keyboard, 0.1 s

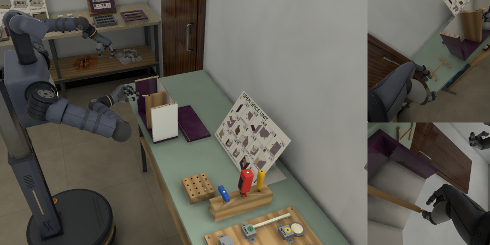R -239 989 1455, 100 3 1, -1 -14 99, 8, tips 15 30 124, 15 63 125, 6 44 75, -10 40 66, -21 39 59. L -448 925 1771, 0 100 0, -99 0 -14, 36, tips 15 -21 124, 23 -72 125, 6 -72 125, -10 -40 66, -22 -39 60. Base. Camera 2086, 0 63 78, 100 -1 0

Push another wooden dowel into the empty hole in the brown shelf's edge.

R> d3 s2 L> x1
